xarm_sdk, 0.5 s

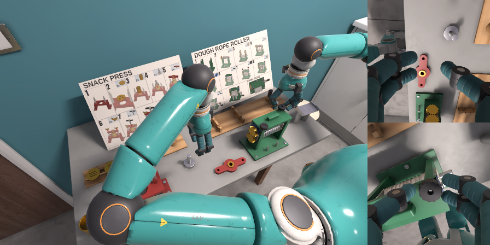R 413 -104 168, 1 0 -100, -35 -94 -1, 31, tips 0 -24 146, 12 24 146, -12 23 147. L 365 283 221, -1 0 -100, 100 0 -1, 28, tips 0 23 145, 12 -22 147, -12 -22 147. Base. Camera 54 446 726, 61 -24 -75, -41 -91 -5
right.set_servo_cartesian([413.5, -103.8, 167.7, -179.6, -0.3, -20.4])
right.set_gripper_position(208)
right.move_thumb(0.0, -24.4, 146.0)
right.move_index(11.5, 23.7, 146.3)
right.move_middle(-11.5, 23.2, 146.7)
left.set_servo_cartesian([365.1, 283.5, 221.2, -179.2, -0.1, 90.0])
left.set_gripper_position(187)
left.move_thumb(0.0, 23.1, 145.4)
left.move_index(11.5, -21.6, 146.8)
left.move_middle(-11.5, -21.9, 146.9)
base.move(0.0, 0.0, 0.0)

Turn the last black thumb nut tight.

right.set_servo_cartesian([412.8, -103.3, 167.4, -179.7, -0.3, -21.3])
right.set_gripper_position(137)
right.move_thumb(0.0, -18.9, 145.0)
right.move_index(11.5, 19.7, 146.3)
right.move_middle(-11.5, 18.7, 146.7)
left.set_servo_cartesian([365.2, 283.4, 221.0, -179.2, -0.1, 90.0])
left.set_gripper_position(190)
left.move_thumb(0.0, 23.7, 145.4)
left.move_middle(-11.5, -22.5, 146.8)
base.move(-0.2, -0.2, 0.0)
